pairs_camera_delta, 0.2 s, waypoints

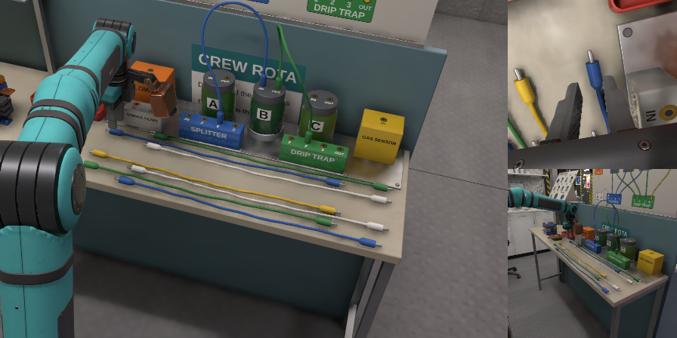R -339 -120 1313, -16 72 68, 26 -63 73, 23. Camera 860, 7 -74 -67

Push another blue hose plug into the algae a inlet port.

position x=+0 y=+4 z=+4
